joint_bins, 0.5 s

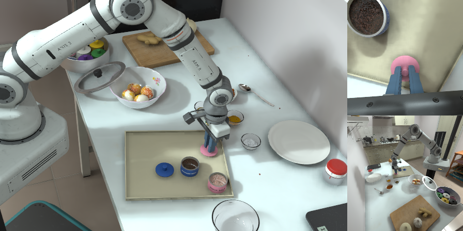R joints 50 48 96 0 36 -23, 427 -434 30, 0 0 -100, 46 89 0, 12. Torso joints 485. Base. Camera -519 -874 1086, 63 39 -67, 57 -82 7

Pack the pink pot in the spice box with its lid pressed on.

142 105 126 128 153 114 1 128 128 128 128
